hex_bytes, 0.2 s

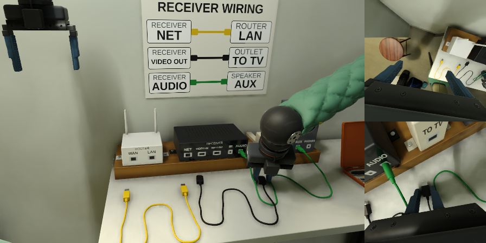R 229 391 599, 4 91 42, 99 0 -10, 26. L -303 83 568, 0 100 0, 97 0 23, 110. Camera 1213, 0 36 93, 100 -1 0

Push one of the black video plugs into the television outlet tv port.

7EA80382C800800800C497FF7FF800800800800000
